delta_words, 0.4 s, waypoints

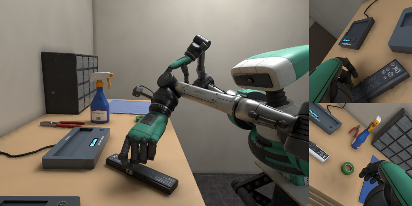R 105 98 846, 0 100 0, -100 0 -5, 74, tips 15 2 125, 21 91 125, 4 92 125, -12 92 122, -27 94 108. L -28 252 411, -3 100 -5, 55 5 83, 32, tips 15 -14 109, 16 -79 109, 6 -44 74, -10 -40 66, -22 -39 60. Camera 278, 1 22 98, 100 -5 0

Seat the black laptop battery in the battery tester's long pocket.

R right 0 open 1t500500500i500500500m500500500r500500500l500500500 L right 1 down 24 near 1 tipaway 0 open 1t500500500i500500500m500500500r500500499l501500499
